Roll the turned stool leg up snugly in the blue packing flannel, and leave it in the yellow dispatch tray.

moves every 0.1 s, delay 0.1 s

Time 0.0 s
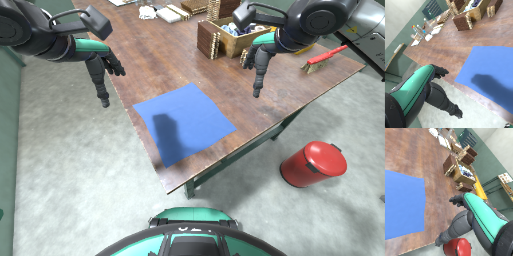C556 R542560333500600500504500600096t515488623i521606624m504606625r487607622l472604602e611546272 L450559325500600501498501400096t515512623i521394624m504394625r487393622l472396602e385552263 E501548

hold
E498490
E492465
E485433
E480410
E479405
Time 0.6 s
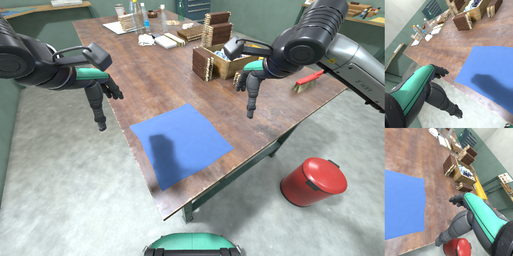C546 R538563332500600500500500600096t515488623i521606624m504606625r487607622l472604602e609549273 L447562320500600501502501400096t515512623i521394624m504394625r487393622l472396602e384555256 E499539

E483423
hold
hold
hold
hold
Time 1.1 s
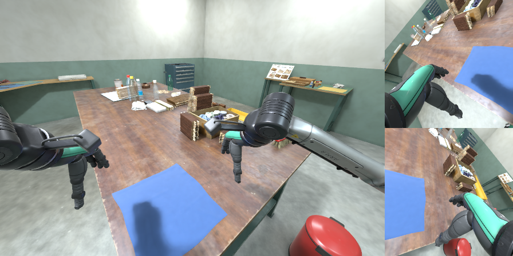C528 R531571331500600500492500600096t515488623i521606624m504606625r487607622l472604602e605557277 L440569312500600501509501400096t515512623i521394624m504394625r487393622l472396602e382563243 E495520

hold
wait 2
R500498500 L500498500
R500491499e503483497 L500491499e503496500
R500481499501500500500e505468494 L500482499501500500500e505490499
R501474499e505463493 L500475498e506484498
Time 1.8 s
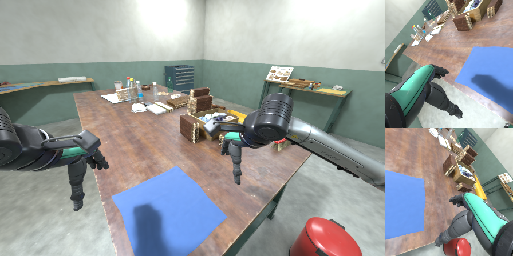C527 R531570332500600501492499600096t515488623i521606624m504606625r487607622l472604602e606557278 L440569313500600501509501400096t515512623i521394624m504394625r487393622l472396602e383565244 E495520

R500477498e502468494 L500477498e506484499
R500481500e502471495 L500481500e506485498
R500488501499500500500e502477495 L500488502499500500500e505489497
R500496501e501488497 Le504497499
R500501501e501497499
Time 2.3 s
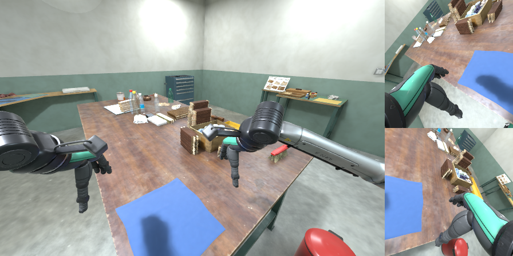C524 R530573337500600501492499600096t515488623i521606624m504606625r487607622l472604602e607552280 L440572318500600501509501400096t515512623i521394624m504394625r487393622l472396602e385570249 E495520

L500501500
hold
hold
hold
R500499499 B498503500
B495509501
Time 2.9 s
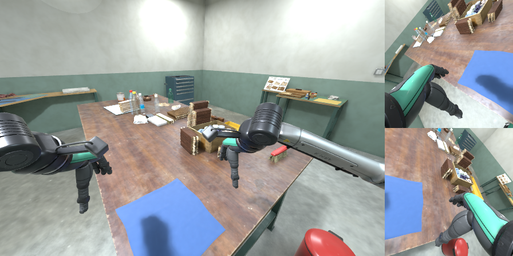C525 R530573337500600501492499600096t515488623i521606624m504606625r487607622l472604602e607551280 L440572318500600501509501400096t515512623i521394624m504394625r487393622l472396602e386570248 E495520

B492514501
B488519502
B485525502
B483530502
B480533503
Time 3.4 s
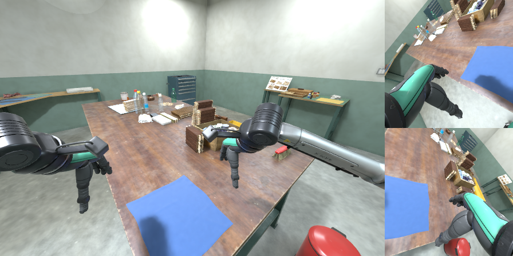C525 R530573337500600501492499600096t515488623i521606624m504606625r487607622l472604602e608551281 L440572318500600501509501400096t515512623i521394624m504394625r487393622l472396602e387569249 E495520

B478537503
B476540503
B475542504
B474544504
B474545504
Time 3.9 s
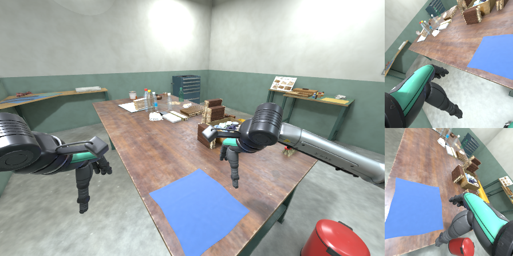C525 R530573337500600501492499600096t515488623i521606624m504606625r487607622l472604602e609551281 L440572318500600501509501400096t515512623i521394624m504394625r487393622l472396602e388570250 E495520

B473545504
B474544504
B475542503
B476540503
B478538503
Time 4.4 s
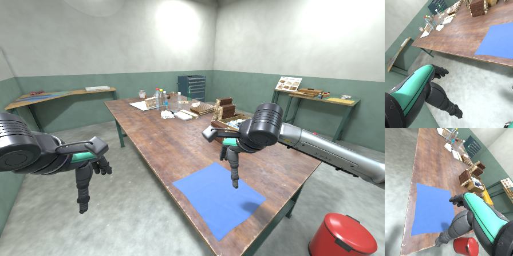C524 R530573337500600501492499600096t515488623i521606624m504606625r487607622l472604602e609551282 L440572318500600501509501400096t515512623i521394624m504394625r487393622l472396602e388569250 E495520

B480534503
B482530503
B485525502
B488520501
B491514501
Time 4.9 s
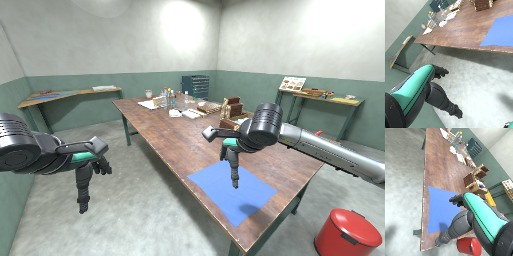C524 R530573337500600501492499600096t515488623i521606624m504606625r487607622l472604602e609551281 L440572318500600501509501400096t515512623i521394624m504394625r487393622l472396602e387570250 E495520

B495509501
B498505502
B500508506
B501515513
B502518515
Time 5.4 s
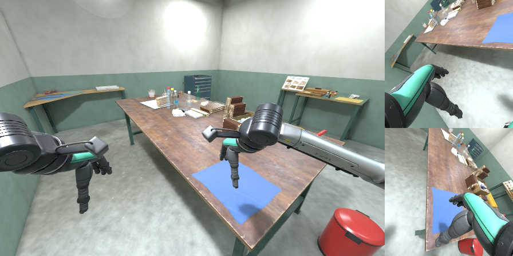C525 R530573337500600501492499600096t515488623i521606624m504606625r487607622l472604602e607551279 L439571318499600501509501400096t515512623i521394624m504394625r487393622l472396602e385569249 E495520

B501512509
hold
B502500501
B504500501
B505501501
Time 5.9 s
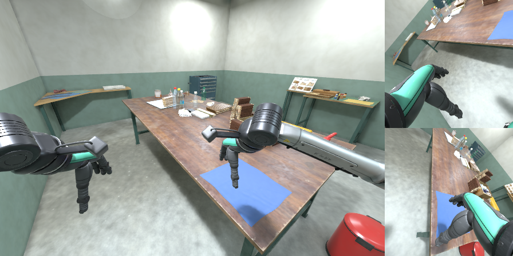C524 R530573337500600501492499600096t515488623i521606624m504606625r487607622l472604602e606551280 L439571318500600501509501400096t515512623i521394624m504394625r487393622l472396602e385570249 E495520

B507502501
L495501500 B509502502
B510503503
B511503503
B512503503
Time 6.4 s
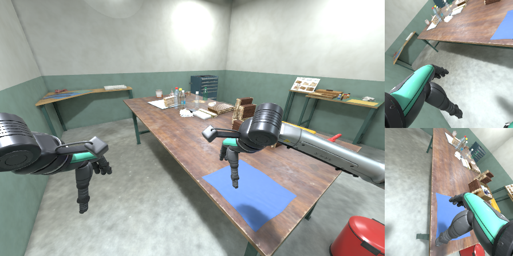C525 R530573337500600501492499600096t515488623i521606624m504606625r487607622l472604602e607551279 L440572318500600501509501400096t515512623i521394624m504394625r487393622l472396602e386570248 E495520

B514503503
B516504504
B518505504
B519505505
B520505505
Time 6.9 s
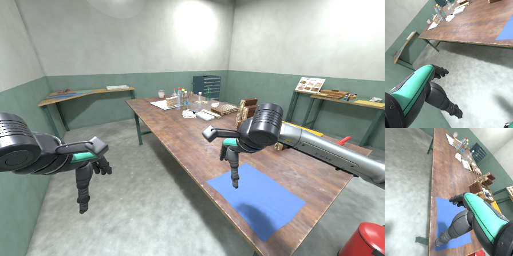C524 R530573337500600501492499600096t515488623i521606624m504606625r487607622l472604602e607551279 L440572318500600501509501400096t515512623i521394624m504394625r487393622l472396602e386570248 E495520

B522505505
B523506506
B524507506
B526507506
B528507507
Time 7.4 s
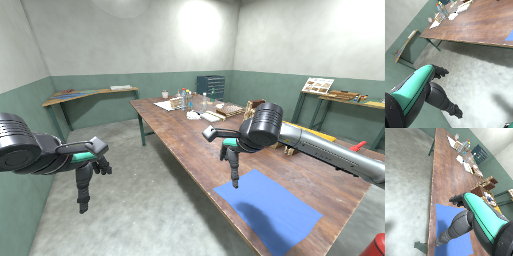C525 R530573337500600501492499600096t515488623i521606624m504606625r487607622l472604602e607551279 L440572318500600501509501400096t515512623i521394624m504394625r487393622l472396602e386570247 E495520

B529508507
B529508507
B531508508
B532508508
B533509508
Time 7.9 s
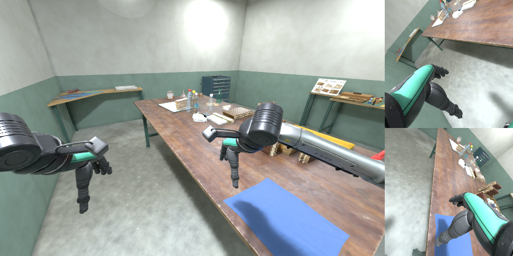C524 R530573337500600501492499600096t515488623i521606624m504606625r487607622l472604602e608551278 L440572318500600501509501400096t515512623i521394624m504394625r487393622l472396602e386570247 E495520

B534509508
B536509509
B536510509
B537510509
B538510509
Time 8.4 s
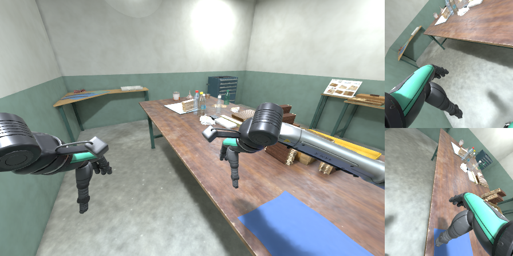C525 R530573337500600501492499600096t515488623i521606624m504606625r487607622l472604602e608551278 L440572318500600501509501400096t515512623i521394624m504394625r487393622l472396602e386569247 E495520

B539510510
B540511510
B541511510
B542511510
B542511510
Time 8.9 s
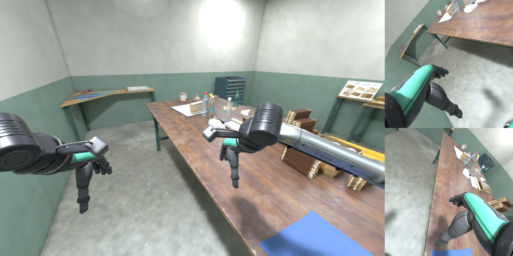C525 R530573337500600501492499600096t515488623i521606624m504606625r487607622l472604602e608551277 L440572318500600501509501400096t515512623i521394624m504394625r487393622l472396602e386569247 E495520

B543512511
B544512511
B544512511
B544512511
B545512511
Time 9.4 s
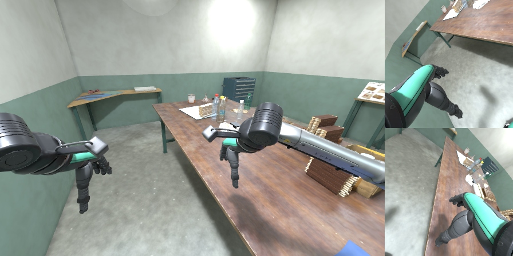C525 R530573337500600501492499600096t515488623i521606624m504606625r487607622l472604602e608551277 L440572318500600501509501400096t515512623i521394624m504394625r487393622l472396602e387569246 E495520

B545512511
B545512511
B546512511
B547512511
B547512511
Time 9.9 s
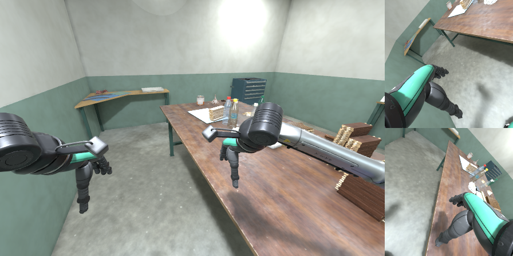C524 R530573337500600501492499600096t515488623i521606624m504606625r487607622l472604602e608551277 L440572318500600501509501400096t515512623i521394624m504394625r487393622l472396602e386570246 E495520

B546512511
B546513512
B546513512
B546512511
B546512511
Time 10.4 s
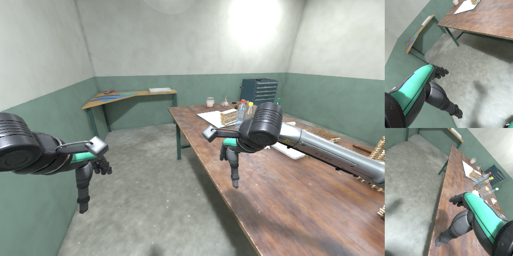C525 R530573337500600501492499600096t515488623i521606624m504606625r487607622l472604602e608551277 L440572318500600501509501400096t515512623i521394624m504394625r487393622l472396602e387570246 E495520

B547513512
B546512511
B546512511
B545512511
B545512511
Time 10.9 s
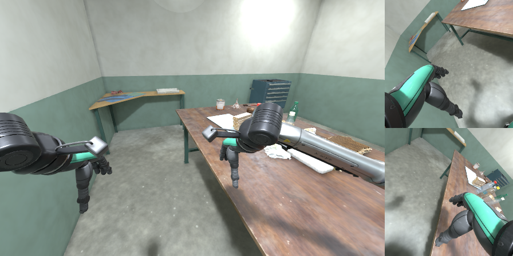C525 R530573337500600501492499600096t515488623i521606624m504606625r487607622l472604602e608551277 L440572318500600501509501400096t515512623i521394624m504394625r487393622l472396602e387570246 E495520

B544512511
B544512511
B544512511
B543511511
B542511510
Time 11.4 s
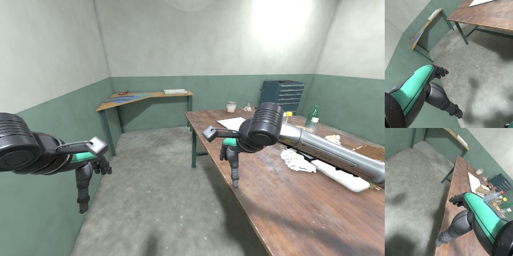C525 R530573337500600501492499600096t515488623i521606624m504606625r487607622l472604602e608551277 L440572318500600501509501400096t515512623i521394624m504394625r487393622l472396602e386570247 E495520

B542511510
B541511510
B540511510
B539511510
B538510509
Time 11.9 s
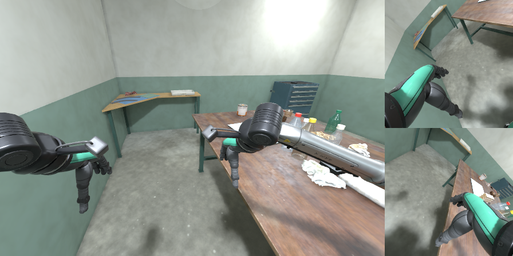C525 R530573337500600501492499600096t515488623i521606624m504606625r487607622l472604602e608551277 L440572318500600501509501400096t515512623i521394624m504394625r487393622l472396602e386569247 E495520

B537510509
B537510509
B536509509
B535509508
B533509508
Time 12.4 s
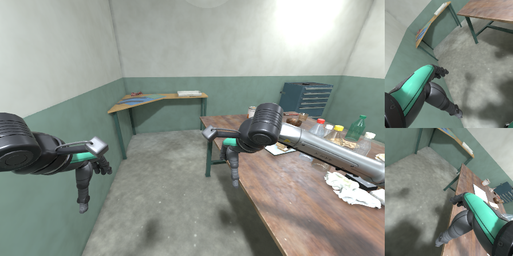C525 R530573337500600501492499600096t515488623i521606624m504606625r487607622l472604602e608551278 L440572318500600501509501400096t515512623i521394624m504394625r487393622l472396602e386569247 E495520

B532509508
B531508508
B530508507
B529507507
B527507507
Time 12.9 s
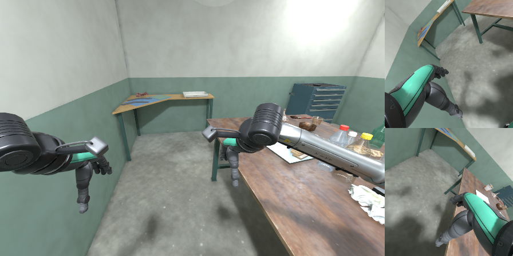C525 R530573337500600501492499600096t515488623i521606624m504606625r487607622l472604602e608551278 L440572318500600501509501400096t515512623i521394624m504394625r487393622l472396602e386569247 E495520

B526507507
B525507506
B523506505
B522506505
B521505505
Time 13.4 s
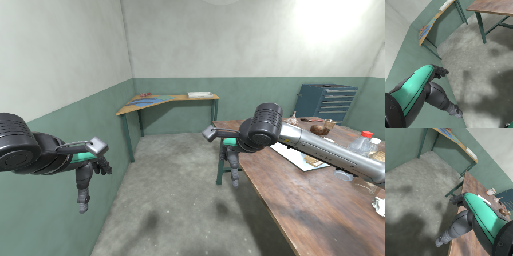C525 R530573337500600501492500600096t515488623i521606624m504606625r487607622l472604602e608551278 L440572318500600501509501400096t515512623i521394624m504394625r487393622l472396602e386569247 E495520

B519505505
B517505505
B516504504
B515503503
B513503503
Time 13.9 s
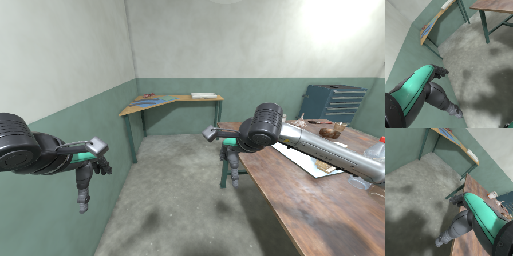C525 R530573337500600501492499600096t515488623i521606624m504606625r487607622l472604602e608551279 L440572318500600501509501400096t515512623i521394624m504394625r487393622l472396602e386569248 E495520

B512503503
B510503503
B508503502
B507502501
B506501501
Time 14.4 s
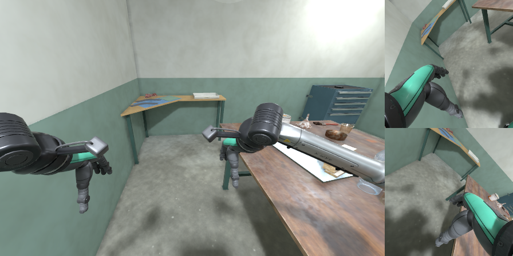C525 R530573337500600501492500600096t515488623i521606624m504606625r487607622l472604602e607551279 L440572318500600501509501400096t515512623i521394624m504394625r487393622l472396602e386569248 E495520

B504501501
hold
hold
B501500500
B502500500
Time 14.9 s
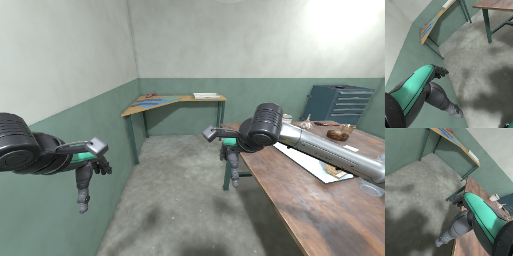C525 R530573337500600501492499600096t515488623i521606624m504606625r487607622l472604602e607551280 L440572318500600501509501400096t515512623i521394624m504394625r487393622l472396602e386569248 E495520

B504500500
B505500500
B507500500
B508500500
B510500501
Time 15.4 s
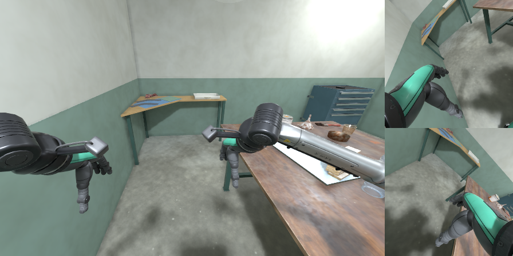C525 R530573337500600501492499600096t515488623i521606624m504606625r487607622l472604602e607551280 L440572318500600501509501400096t515512623i521394624m504394625r487393622l472396602e386570248 E495520

B511500501
B512500500
B513499500
B515499500
B517500500
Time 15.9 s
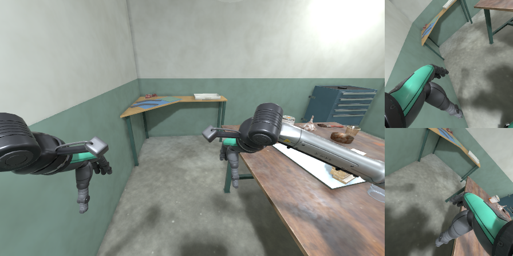C525 R530573337500600501492499600096t515488623i521606624m504606625r487607622l472604602e607551279 L440572318500600501509501400096t515512623i521394624m504394625r487393622l472396602e386570248 E495520

B518500500
B519500500
B520500500
B522500500
B523500500
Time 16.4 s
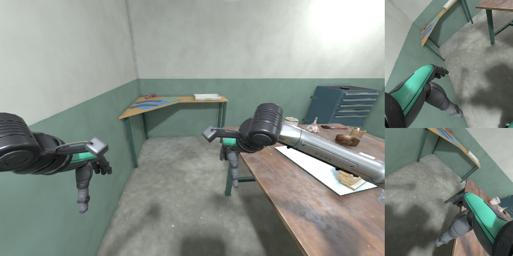C525 R530573337500600501492499600096t515488623i521606624m504606625r487607622l472604602e607551279 L440572318500600501509501400096t515512623i521394624m504394625r487393622l472396602e386570247 E495520

B524500500
B526500500
B527500500
B528500500
B529499500
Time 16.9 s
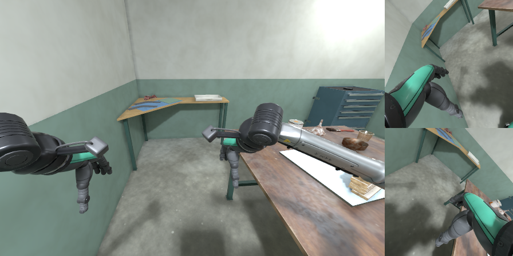C525 R530573337500600501492499600096t515488623i521606624m504606625r487607622l472604602e607551278 L440572318500600501509501400096t515512623i521394624m504394625r487393622l472396602e386569247 E495520

B530499500
B531500501
B532500501
B533500500
B534500500
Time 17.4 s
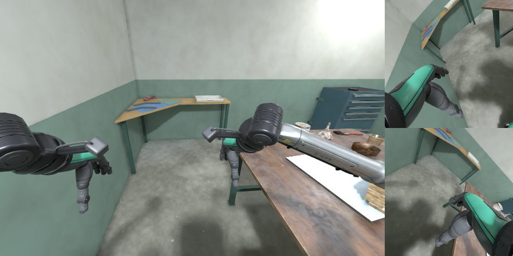C525 R530573337500600501492499600096t515488623i521606624m504606625r487607622l472604602e607551278 L440572318500600501509501400096t515512623i521394624m504394625r487393622l472396602e386570247 E495520

B535500500
B536499500
B537499500
B538500500
B539500500
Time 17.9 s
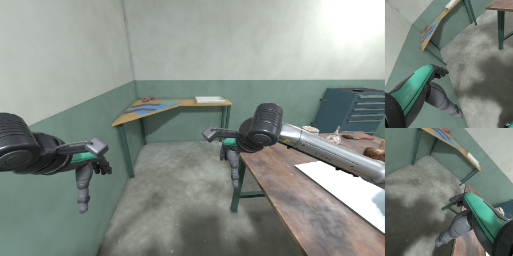C525 R530573337500600501492499600096t515488623i521606624m504606625r487607622l472604602e607551278 L440572318500600501509501400096t515512623i521394624m504394625r487393622l472396602e386570246 E495520

B539500500
B540500501
B541500501
B542499500
B542499500
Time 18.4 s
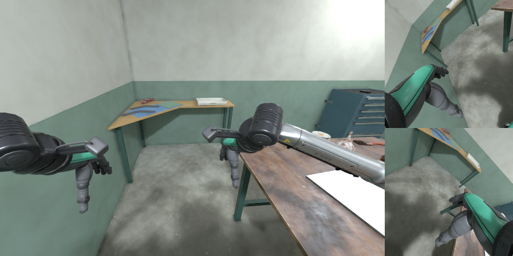C524 R530573337500600501492499600096t515488623i521606624m504606625r487607622l472604602e607551278 L440572318500600501509501400096t515512623i521394624m504394625r487393622l472396602e386570246 E495520

B543500500
B543500500
B544500500
B544500501
B545500500
